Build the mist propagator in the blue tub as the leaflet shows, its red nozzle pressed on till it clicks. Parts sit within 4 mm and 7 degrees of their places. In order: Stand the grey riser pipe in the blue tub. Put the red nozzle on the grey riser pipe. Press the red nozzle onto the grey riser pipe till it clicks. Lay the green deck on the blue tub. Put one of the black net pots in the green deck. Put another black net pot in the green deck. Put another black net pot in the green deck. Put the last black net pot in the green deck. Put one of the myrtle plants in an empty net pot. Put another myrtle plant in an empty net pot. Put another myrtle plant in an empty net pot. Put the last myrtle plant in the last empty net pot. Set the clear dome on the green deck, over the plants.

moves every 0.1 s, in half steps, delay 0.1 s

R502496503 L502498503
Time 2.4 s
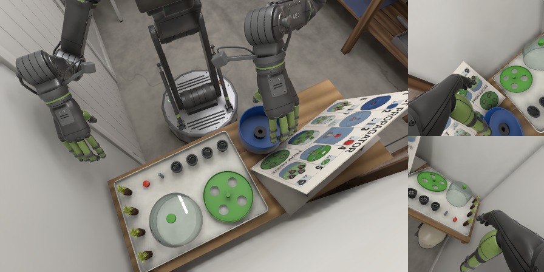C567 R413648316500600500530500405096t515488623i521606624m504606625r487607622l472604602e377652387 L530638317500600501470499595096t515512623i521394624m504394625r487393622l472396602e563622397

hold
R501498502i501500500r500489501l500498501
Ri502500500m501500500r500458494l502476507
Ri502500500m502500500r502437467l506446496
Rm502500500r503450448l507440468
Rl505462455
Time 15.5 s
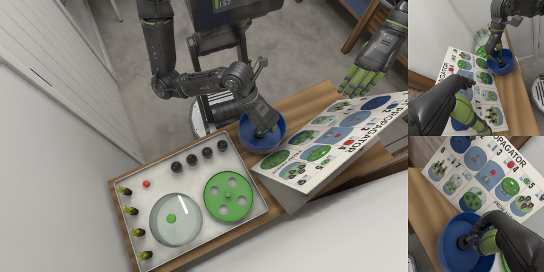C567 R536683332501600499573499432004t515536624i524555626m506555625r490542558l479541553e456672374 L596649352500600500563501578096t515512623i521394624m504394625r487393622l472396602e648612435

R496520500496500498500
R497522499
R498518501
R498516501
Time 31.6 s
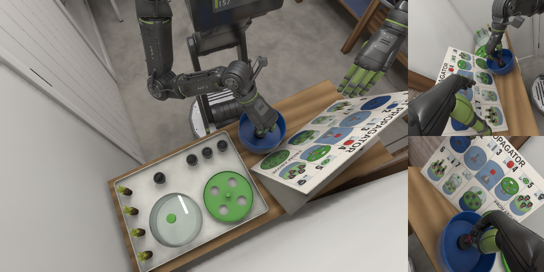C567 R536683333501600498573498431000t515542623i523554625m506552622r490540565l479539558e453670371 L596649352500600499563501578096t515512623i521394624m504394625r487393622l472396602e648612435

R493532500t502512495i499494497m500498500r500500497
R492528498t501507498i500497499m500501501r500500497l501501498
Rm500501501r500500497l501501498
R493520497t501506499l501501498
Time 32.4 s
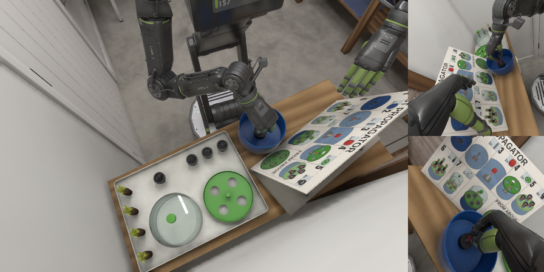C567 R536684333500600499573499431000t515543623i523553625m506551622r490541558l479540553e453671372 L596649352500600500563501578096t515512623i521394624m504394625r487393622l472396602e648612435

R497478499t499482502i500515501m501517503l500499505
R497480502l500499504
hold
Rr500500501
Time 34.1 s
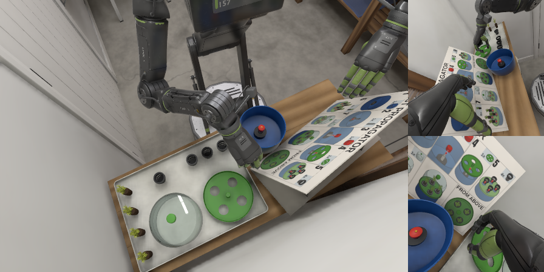C567 R520676305499600500564500423030t515524625i523569626m507569625r491540566l479539559e447663360 L596649352500600500563501578096t515512623i521394624m504394625r487393622l472396602e648611435

R447520415500512500500
R451526424500510500500
R458530436497508499500
R474530462
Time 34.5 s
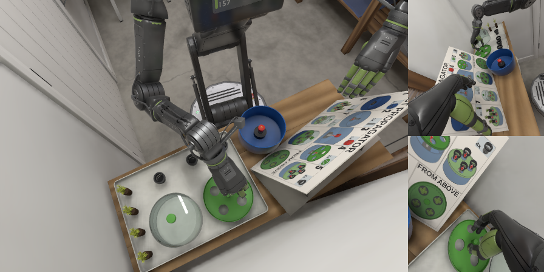C567 R507681284500600501557501418030t515524625i523569626m507569625r491540566l479539559e444659355 L596649352500600500563501578096t515512623i521394624m504394625r487393622l472396602e648611435

R487522482498504501500
R495512496500502500500
hold
hold
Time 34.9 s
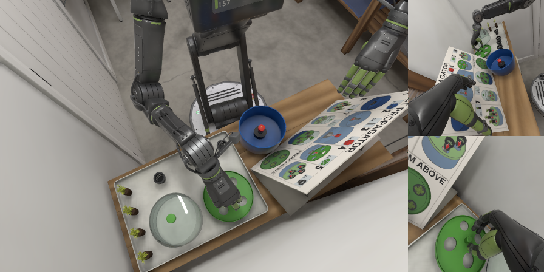C567 R504686278500600500555500416030t515524625i523569626m507569625r491540566l479539559e444659355 L596649352500600500563501578096t515512623i521394624m504394625r487393622l472396602e648611435

hold
R497504502
R496512500
R496522500498500501500
R498528501
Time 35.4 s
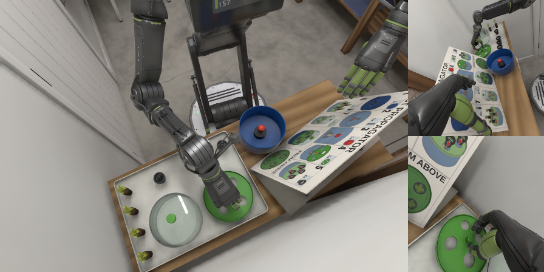C567 R504688278500600500555500416030t515524625i523569626m507569625r491540566l479539559e444659356 L596649352500600500563500578096t515512623i521394624m504394625r487393622l472396602e648611435

R499526503
R498516501
R498506501
hold
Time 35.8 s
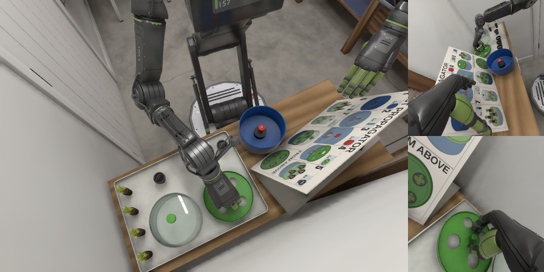C567 R504693278500600500555500416030t515524625i523569626m507569625r491540566l479539559e444661357 L596649352500600500563501578096t515512623i521394624m504394625r487393622l472396602e648611435

hold
Rt500507500i500494500m500495500
hold
Rt500507500i500494500m500495500
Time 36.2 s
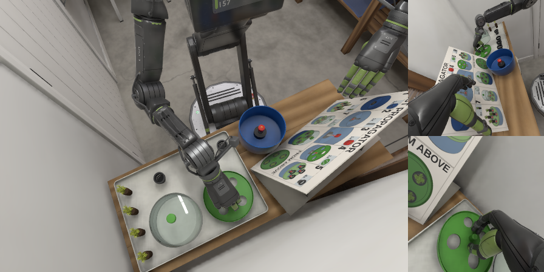C567 R504694278500600500555500416024t515528625i523566626m507567625r491540566l479539559e444661357 L596649352500600500563501578096t515512623i521394624m504394625r487393622l472396602e648611435

Rt500506500i500494500m500495500
Rt500506500i500494500m500495500
Rt500506500i500493500m500495500
Rt500502500m500494500
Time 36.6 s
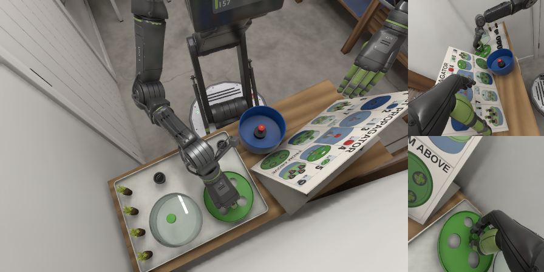C567 R504694278500600500555500416011t515534625i524560626m507561626r491540566l479539559e444661357 L596649352500600500563501578096t515512623i521394624m504394625r487393622l472396602e648611435

Rt501505498i500497499m499498499
Rt501510497i499496498m499497498r500501498l500501498
Rt501511496r500500497l500500497
Rt501511497i499495498m500496498l501500497
Rt501510497i499494498r500500497l501500498
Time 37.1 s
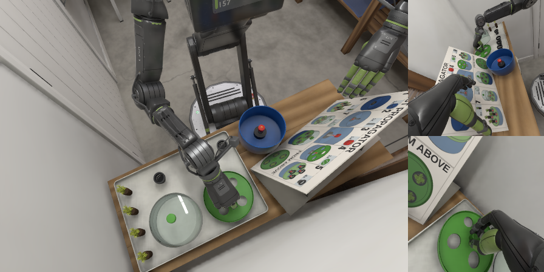C567 R504694278500600500555500416009t515535625i524558626m506559625r491540564l479539558e444661357 L596649352500600500563501578096t515512623i521394624m504394625r487393622l472396602e648611435

Rr500500497l501501498
hold
Rr499500497l500500498
R498496501
R498486501r500501498l500501498
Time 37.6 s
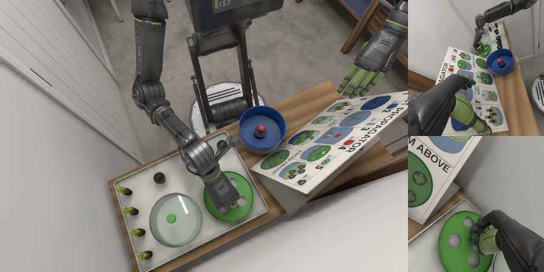C567 R504694278500600500555500416008t515536625i524558626m506559625r490540560l479540554e444661357 L596649352500600500563501578096t515512623i521394624m504394625r487393622l472396602e648611435

R498470501
R498446501
R498422501r499501499l500501499
R498406501
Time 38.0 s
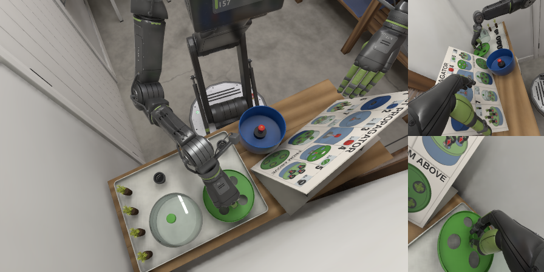C567 R504688278500600500555500416008t515536625i524558626m506559625r491541558l479541553e444659356 L596649352500600500563500578096t515512623i521394624m504394625r487393622l472396602e648611435

R498402504
R500414519
R503432538
R513456567
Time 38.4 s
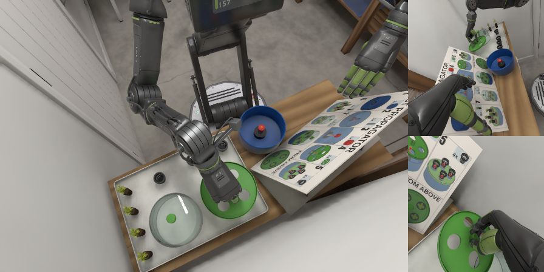C567 R504668280500600499555500416008t515536625i524558626m506559625r490541558l478542552e444654350 L596649352500600500563500578096t515512623i521394624m504394625r487393622l472396602e648611435

R522474590
R533492599
R541502597
R548508593
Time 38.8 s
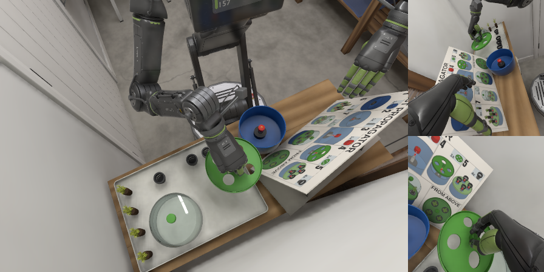C567 R508662297500600499555499416008t515536625i524558626m506559625r490541558l478542552e443657353 L596649352500600500563500578096t515512623i521394624m504394625r487393622l472396602e648611436

R555512589
R560516583
R566518577
R564518566502498499500
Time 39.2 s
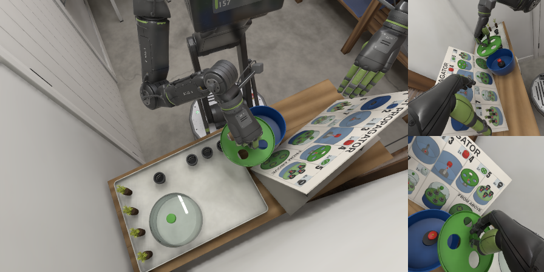C567 R522666318499600499555500416008t515536625i524558626m506559625r490541558l478542552e450663359 L596649352500600500563500578096t515512623i521394624m504394625r487393622l472396602e648611435

R560518555
R543516535
R524514520e512502504
R508508509e499498498
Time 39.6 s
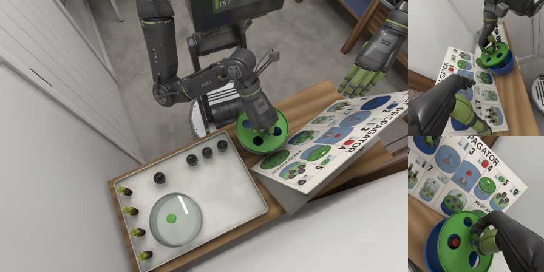C567 R534670328500600500555500417008t515536625i524558626m506559625r490541558l478542552e460667363 L596649352500600500563501578096t515512623i521394624m504394625r487393622l472396602e648611435

hold
hold
R498496501
hold
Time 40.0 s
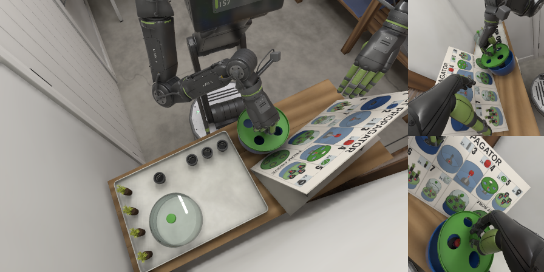C567 R534671328500600500555500417008t515536625i524558626m506559625r490541558l478542552e459666362 L596649352500600500563500578096t515512623i521394624m504394625r487393622l472396602e648611435

R500500507499502498500
R501504513
R503510520500502500500
R503512520500502500500
